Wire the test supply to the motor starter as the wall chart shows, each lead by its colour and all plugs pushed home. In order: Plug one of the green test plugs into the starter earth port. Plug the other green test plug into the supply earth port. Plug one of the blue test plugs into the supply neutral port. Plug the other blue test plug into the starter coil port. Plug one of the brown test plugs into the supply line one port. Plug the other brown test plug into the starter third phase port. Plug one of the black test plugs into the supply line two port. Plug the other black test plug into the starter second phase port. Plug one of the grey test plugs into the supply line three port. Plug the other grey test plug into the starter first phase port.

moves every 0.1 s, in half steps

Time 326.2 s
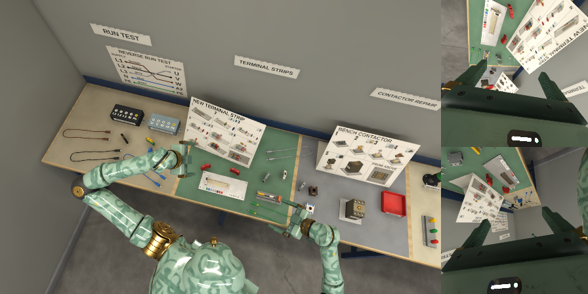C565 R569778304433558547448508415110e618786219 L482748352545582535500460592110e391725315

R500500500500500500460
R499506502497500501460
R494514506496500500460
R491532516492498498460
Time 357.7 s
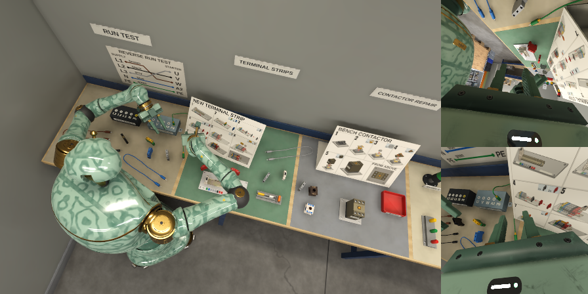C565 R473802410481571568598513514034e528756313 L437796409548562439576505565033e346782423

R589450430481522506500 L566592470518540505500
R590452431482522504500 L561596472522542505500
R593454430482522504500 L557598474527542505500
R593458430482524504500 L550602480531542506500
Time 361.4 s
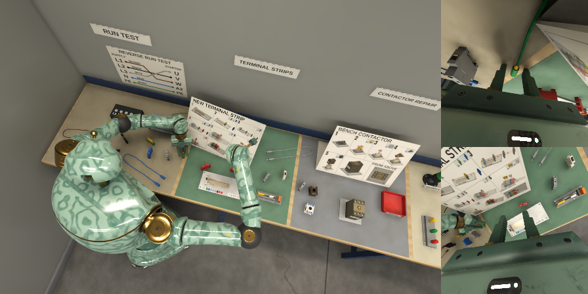C565 R531777368510593536582513445034e534737277 L460850398505586450600499509031e387787414

hold
L498498499
hold
hold
hold
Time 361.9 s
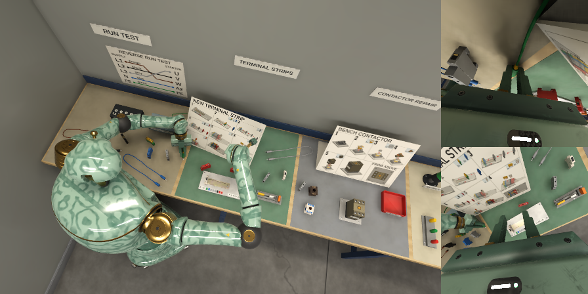C565 R531777368510593536582513445034e534737277 L460850398505586450600500509012e387787414

L503488504
L505476512
L509458525
L511440538502502496500
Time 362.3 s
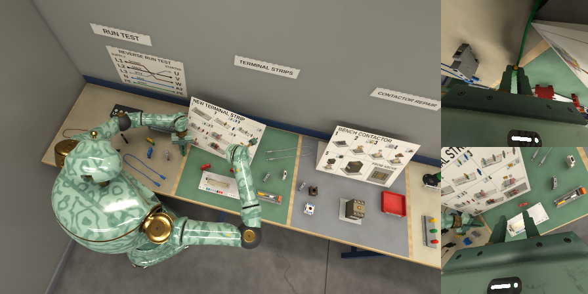C565 R531777368510593536582513445034e534737277 L461847400505586450600500508012e388784416

L506422551508508486500
L499412561516514475500
L489414562525520463500
L480422562532526454500
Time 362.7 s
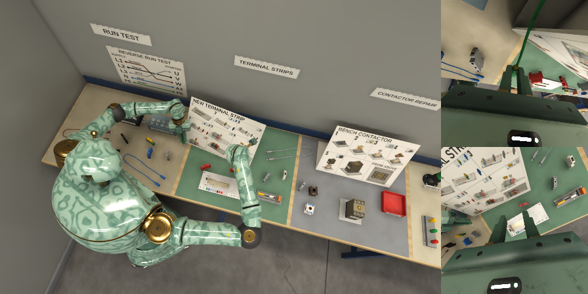C565 R531777368510593536582513445034e534737277 L461828413516590460598481498012e380775423

L468432558539530450500e401488528
L462436557542530452500
L454446555546528457500
L447454551549528461500
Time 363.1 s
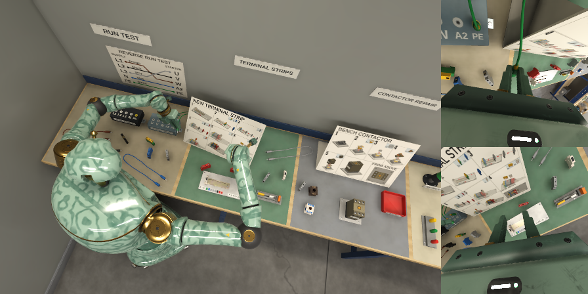C565 R531777368510593536582513445034e534737277 L453814426542589482582454466012e357772428

L441460550552528463500
L436468550555526466500
L433474548559524471500
L429480546562522475500
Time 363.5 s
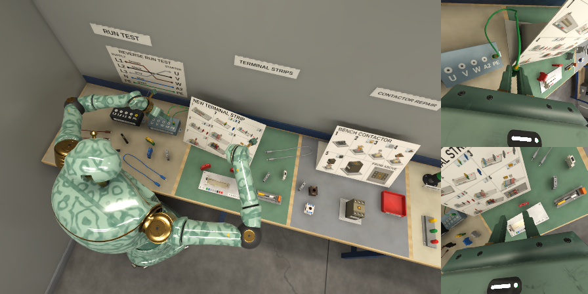C565 R531777368510593536582513445034e534737277 L439807437563577508560458432012e332769425

L425488541563520477500
L423494540563516480500
L419500540560514483500
L413506539552510488500
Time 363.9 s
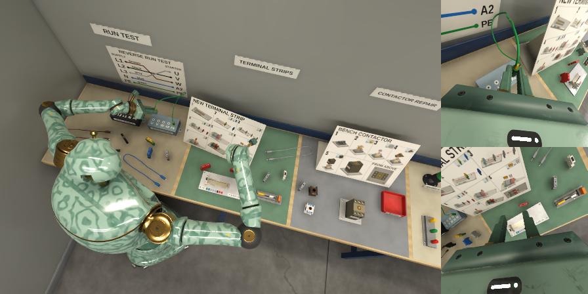C565 R531777368510593536582513445034e534737277 L422805446576558531546488412012e310763414

L404518538533506493500
L400530537
L401542535503500499500
L411548529
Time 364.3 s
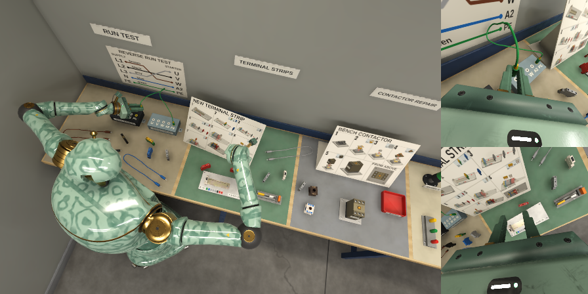C565 R531777368510593536582513445034e533737277 L403810454578550537543500410012e299753405

L445538518
L478520506500500500500
L493510501
L493510501
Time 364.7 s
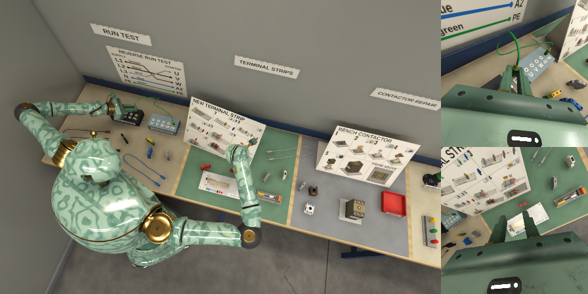C565 R531777368510593536582513445034e534737277 L393818457578550537543500410012e297751404

L490510501
L491508500
L491510500
L490510501
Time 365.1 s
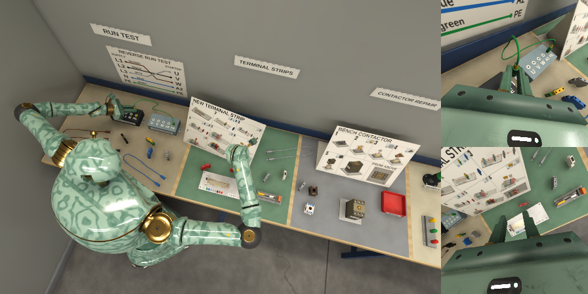C565 R531777368510593536582513445034e534737277 L391820457578551536543499409012e297752404

L490508501
L490512501e501504498
L489516503e501508498
L490516501e501508498
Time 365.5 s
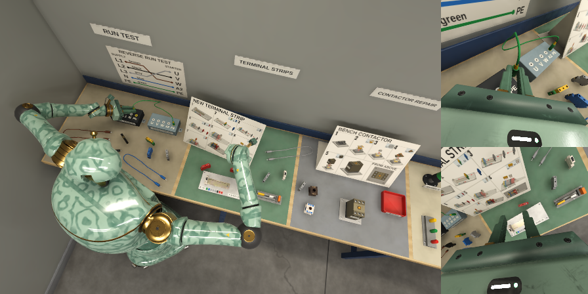C565 R531777368510593536582513445034e534737277 L389823458578550537543500410012e297753404

L491512500
L494506499
Le493520487
Le501506498
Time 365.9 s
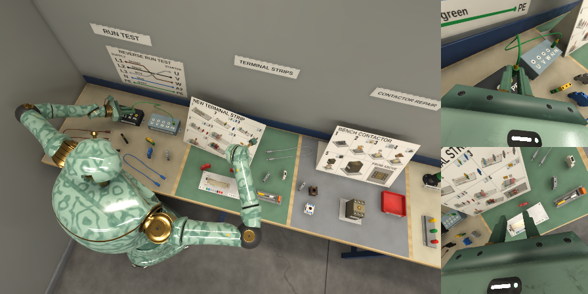C565 R531777368510593536582513445034e534738277 L388825458578550537543500410012e297753404

Le499506497
Le493518487
Le493518487
Le493518487
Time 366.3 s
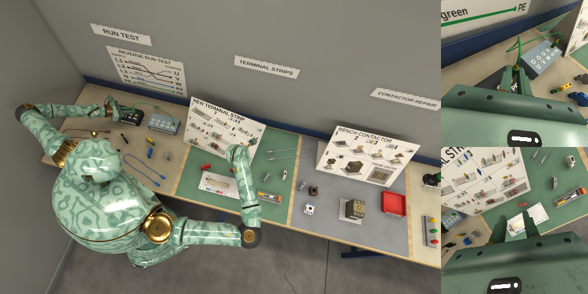C565 R531777368510593536582513445034e534738277 L388825458578550537543500410012e297753404

Le493518487
Le493518487
Le493518487
Le493518487
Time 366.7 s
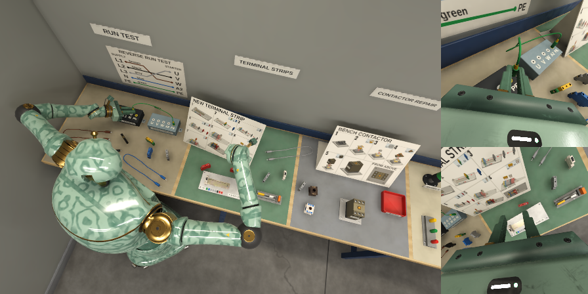C565 R531777368510593536582513445034e534738277 L388825458578550537543500410012e297753404

L497498501
Le493514487
Le499500497
L498498499e499502497
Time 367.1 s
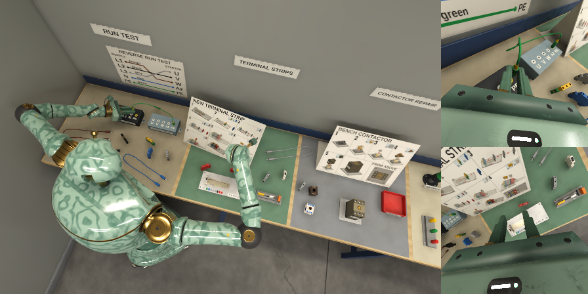C565 R531777368510593536582513445034e534737277 L387825458578550537543500410012e297753404

Le491518491
hold
L495502502500500500500
hold
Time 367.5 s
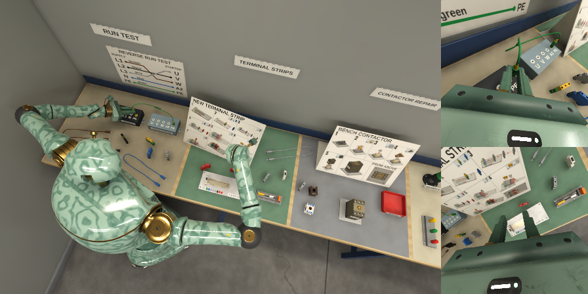C565 R531777368510593536582513445034e534737277 L387825458578550537543500410012e297754403

hold
hold
hold
L500508500
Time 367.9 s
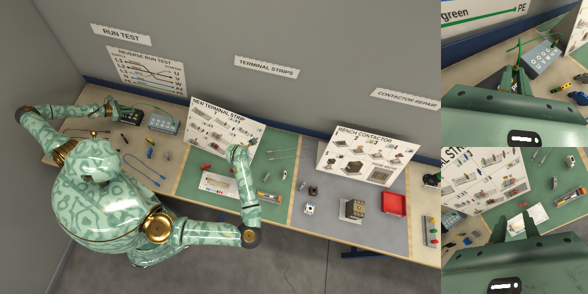C565 R531777368510593536582513445034e534737277 L387825458578550537543500410012e296755402

L499516502
L499520502
L500522500
L500522500
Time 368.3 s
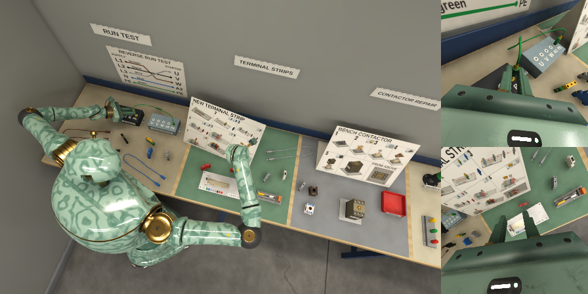C565 R531777368510593536582513445034e534737277 L387829459578550537543500410012e297759402

L501520498
L501518498
L498514499
L500506500
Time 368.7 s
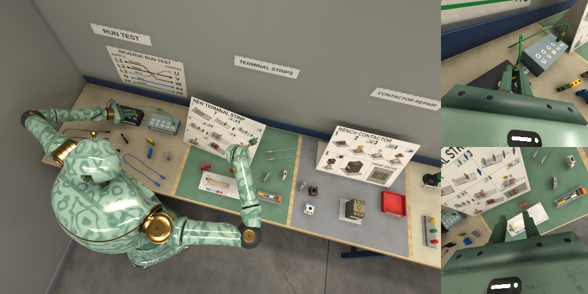C565 R531777368510593536582513445034e534737277 L387833459579549537543500410012e298763402

L498504499
hold
hold
L497512501
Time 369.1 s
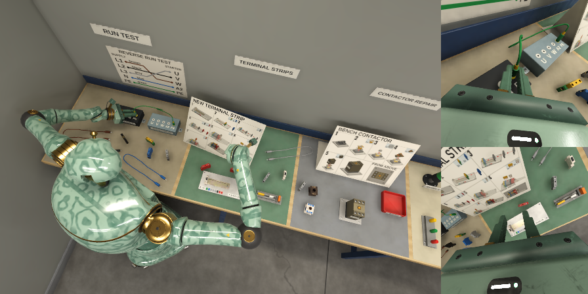C565 R531777368510593536582513445034e534737277 L387833458579549537543500410012e298763402

L497524501
L497530501
L496532500
L496530500
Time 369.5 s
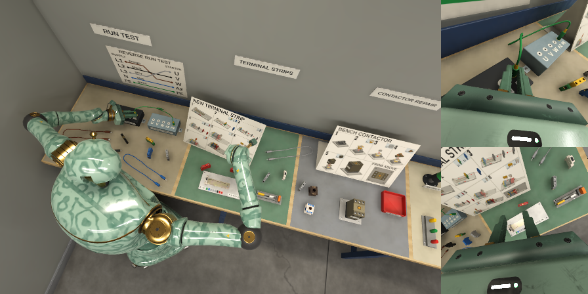C565 R531777367510593537582513445034e534737277 L387835459580547537542500409012e298766401

L496524500
L496516500
L496508500
L496506500497498505500
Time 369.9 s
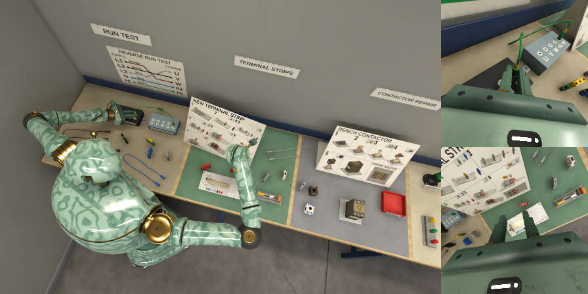C565 R531777368510593536582513445034e534737277 L387835459579549537542500409012e298766401

hold
hold
hold
L500500500500500500500
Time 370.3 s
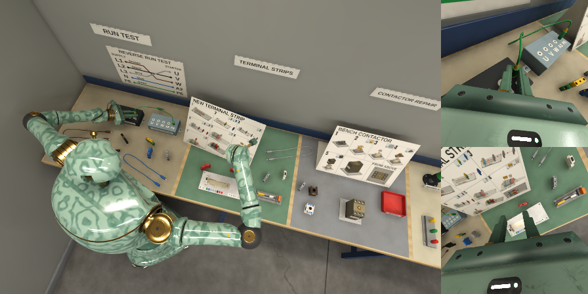C565 R531777368510593536582513445034e534737277 L387835459579549537543500409012e298766402

hold
hold
hold
L499500502500500500510
L499500502500500500509
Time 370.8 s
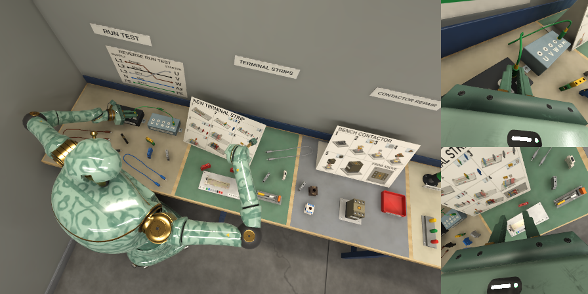C565 R531777368510593536582513445034e534737277 L387836459579549537542500409022e298766402

hold
hold
hold
L495498497
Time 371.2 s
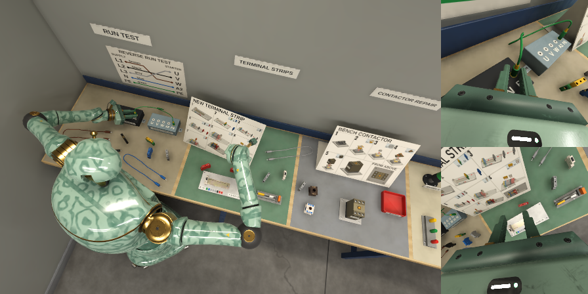C565 R531777368510593536582513445034e534737277 L387835459579549537542500409021e298766402

L489494494499498502500
L482488490
L475484487
L481484489e490470497
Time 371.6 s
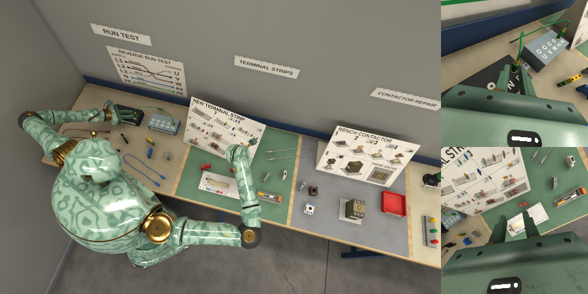C565 R531777368510593536582513445034e534737277 L383833457578550538543500410021e296762400

L492486493
L497482496
L498478492500500500513
L501478489498500499500
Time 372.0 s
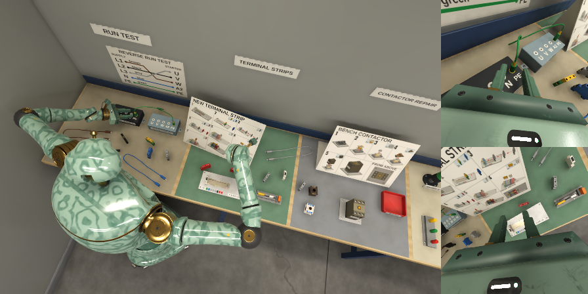C565 R531777368510593536582513445034e534737277 L382829455578550538544500410034e295756400

L502480488496500498500
L505478487491496495500
L507476483487494491500
L512472477475488484500
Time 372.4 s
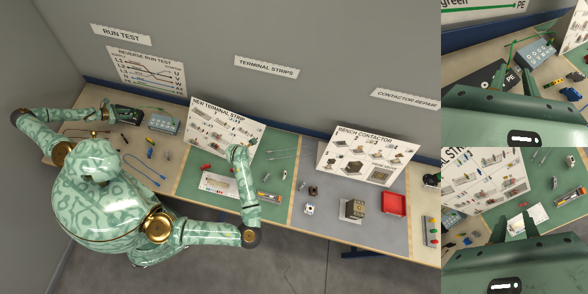C565 R531777368510593536582513445034e534737277 L383825453579549537546493411034e293754398

L521468470462484477500
L533466461447480471500
L546466450437480465500
L554468438432480465500
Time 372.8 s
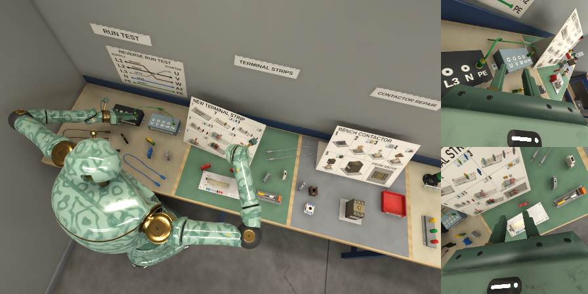C565 R531777368510593536582513445034e534737277 L391817443585544529551446433034e292754396

L560472432432482470500
L555478437443488475500
L550484443452492480500
L546490445456494485500
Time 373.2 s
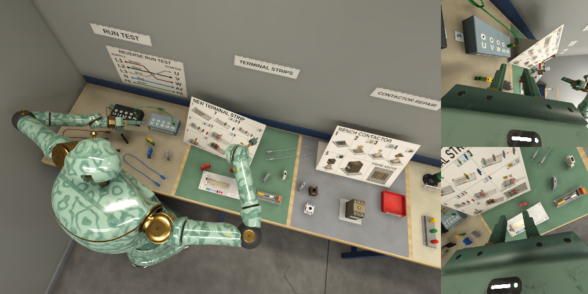C565 R531777368510593536582513445034e534737277 L402813431590539521544418464034e293757398

L545492447458496486500
L550492438455498487500
L557494429449498488500
L563496418444498490500
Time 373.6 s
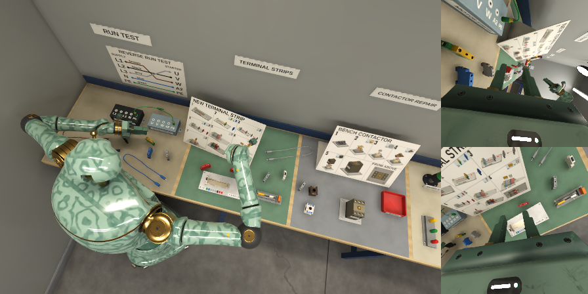C565 R531777368510593536582513445034e534737277 L416812415594534509534406501034e296767399

L564498408440502492500e531572501
L564498400436504497500e538574501
L561498401436506501500
L557504397437508507500
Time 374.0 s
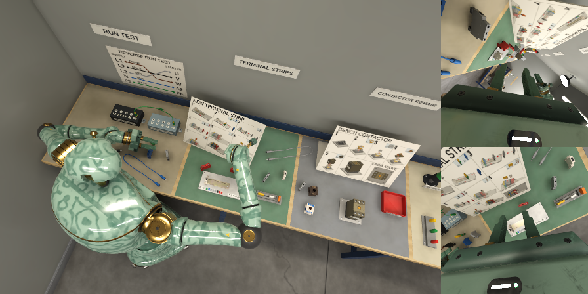C565 R531777368510593536582513445034e533737277 L430812394594532489534417544034e304784397

L550512395436508513500
L541526397433508523500
L530540400433510531500
L508560415437508545500
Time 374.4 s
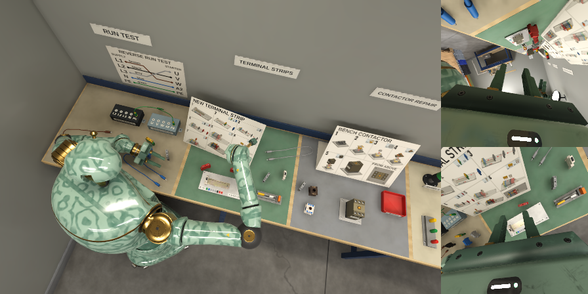C565 R531777368510593536582513445034e534737277 L438819372586538465550455574034e317801392

L487578436442504555500
L475586461456502551500
L473584483471500541500
L478570495486498526500
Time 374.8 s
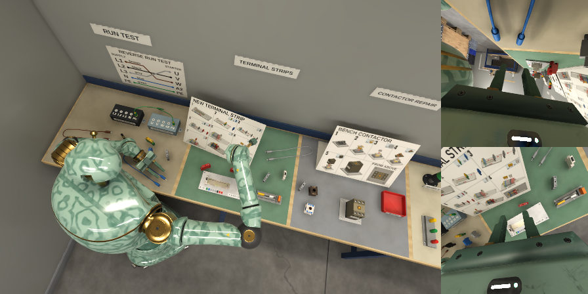C565 R531777368510593536582513445034e534737277 L434835364571552452559495581034e322806391

L489552499495498513500
L496532498
L499518497
L500510500
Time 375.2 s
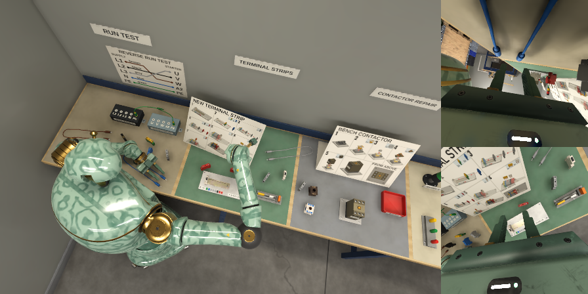C565 R531777368510593536582513445034e534737277 L433843364568554451558501581034e323807390

hold
hold
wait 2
L501500498
L503500499
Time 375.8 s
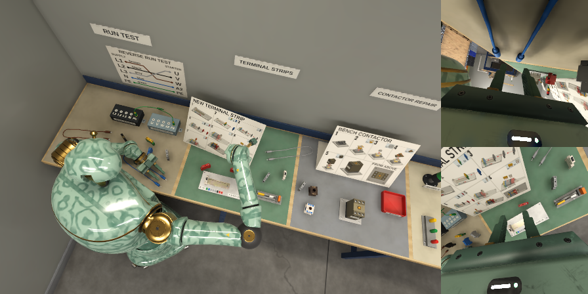C565 R531777368510593536582513445034e534737277 L433843364568555451558500581034e323807390

hold
hold
hold
L502502501
L504506500
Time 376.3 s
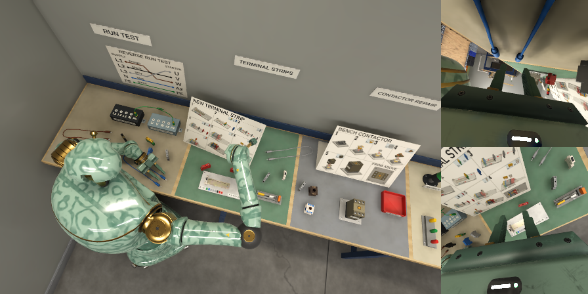C565 R531777368510593536582513445034e534737277 L434844364568555451558500581034e323807390

L506508501500498500500
L505510503
L505510503
L504510500
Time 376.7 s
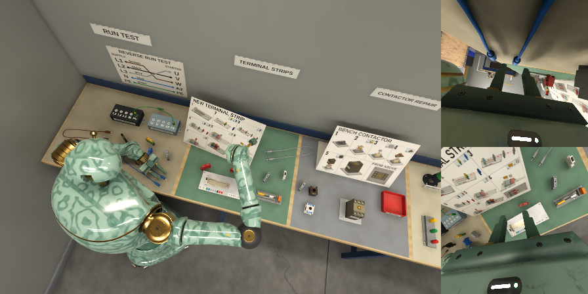C565 R531777368510593536582513445034e534737277 L435846365568555452558500582034e324808389

L501510498
L498510499
L498510499
L500510500
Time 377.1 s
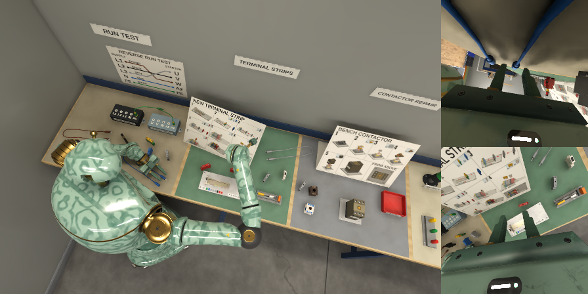C565 R531777368510593536582513445034e534737277 L435848365568554451558500582034e325809389

L500512500500498500500
L500512500
L500510500
L500500500
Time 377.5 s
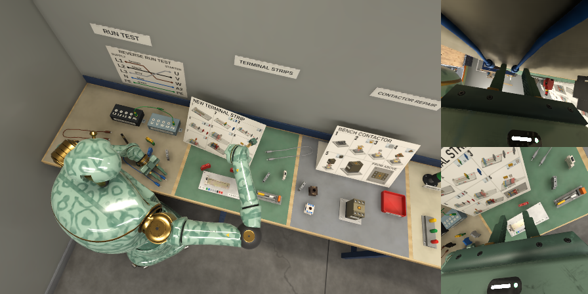C565 R531777368510593536582513445034e534737277 L435850365569554452557500582034e325809388

hold
hold
hold
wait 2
L500500500500500500466
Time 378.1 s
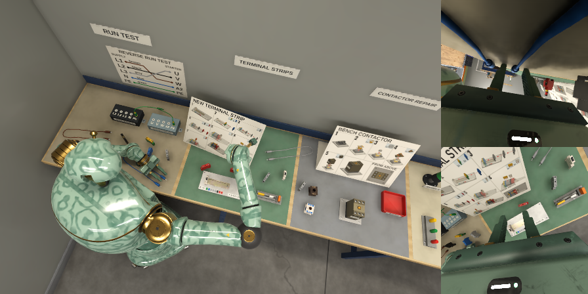C565 R531777368510593536582513445034e534737277 L435850365569554452557500582034e325809388

hold
hold
hold
hold
hold
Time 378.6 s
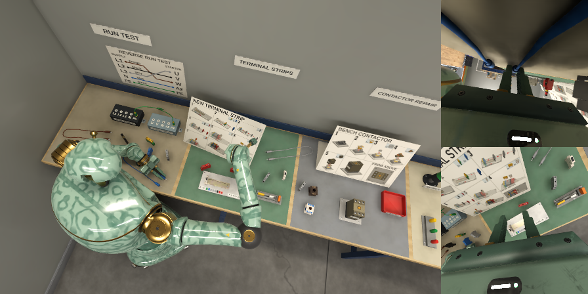C565 R531777368510593536582513445034e534737277 L435850365569554452557500582012e325809388

L500486500
L503470504
L504448509502502501500
L504430514504504502500
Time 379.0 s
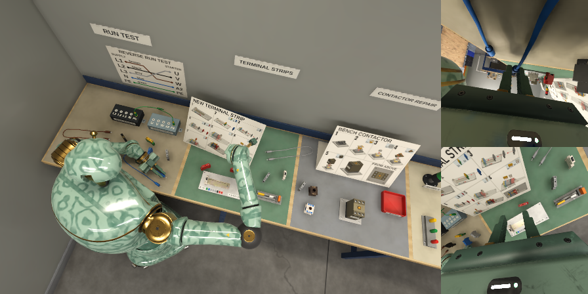C565 R531777368510593536582513445034e534737277 L435842366568555452558500582012e325808390

L495412529514510503500
L482404545527518505500
L469406561538528509500
L459414571544532511500
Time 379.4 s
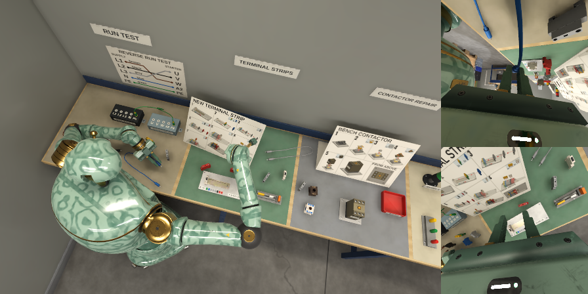C565 R531777368510593536582513445034e534737277 L431822377558569457570486570012e327797405

L449428581546532512500
L440440585545532513500
L434450591543532512500
L430460594543530512500
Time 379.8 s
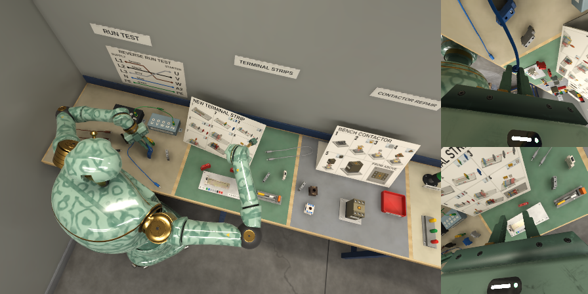C565 R531777368510593536582513445034e534737277 L417809396543586472585472545012e324777417

L429470596543530512500
L428478598542530511500
L426486601542530511500
L425494600543530512500
